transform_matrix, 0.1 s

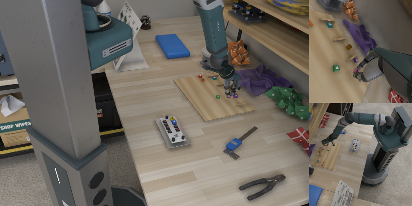R 618 -258 50, -3 -11 -99, 95 -30 0, 4, tips 15 32 124, 16 57 125, 7 44 69. Base. Camera -430 -616 761, 64 49 -59, 62 -79 2
matrix: 0.296 0.955 -0.029 0.618 0.949 -0.297 -0.108 -0.258 -0.112 0.005 -0.994 0.050; gripper: 0.004; thumb: 0.015 0.032 0.124; index: 0.016 0.057 0.125; middle: 0.007 0.044 0.069
base: 0.000 0.000 0.000

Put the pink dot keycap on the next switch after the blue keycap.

matrix: 0.326 0.945 -0.032 0.570 0.940 -0.327 -0.097 -0.246 -0.102 0.002 -0.995 0.066; gripper: 0.000; thumb: 0.016 0.043 0.121; index: 0.018 0.046 0.122; middle: 0.007 0.044 0.067
